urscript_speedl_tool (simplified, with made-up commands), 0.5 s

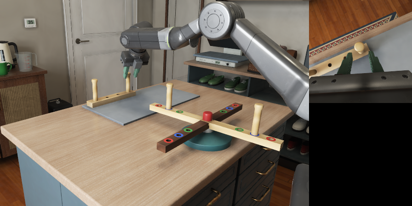R -99 283 1168, -24 85 47, 89 0 46, 38. Base. Camera 397, 1 33 94, 100 -3 0

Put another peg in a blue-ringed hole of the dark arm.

speedl(in_tool([-0.001, -0.001, 0.047, 0.00, 0.00, 0.00]), a=5)
rq_move(167)
set_base([0.000, 0.000, 0.000])
